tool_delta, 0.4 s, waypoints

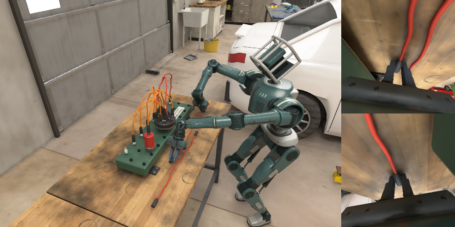R 226 974 1614, 27 87 41, -83 0 55, 18. L -10 974 1073, -28 87 -41, 83 0 -55, 18. Base. Camera 990, -1 53 85, 100 2 0

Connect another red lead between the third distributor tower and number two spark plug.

R470510417495534501482 L483512414506524457482 B500500500
